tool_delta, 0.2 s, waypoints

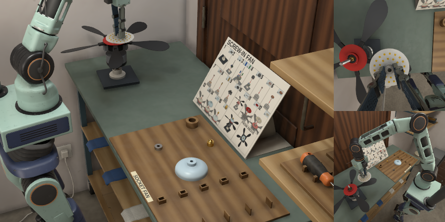R -192 834 1859, 0 100 0, 56 0 -83, 23. Base. Camera 1122, 0 54 84, 100 1 0

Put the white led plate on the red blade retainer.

R520444481501501485477 B500500500
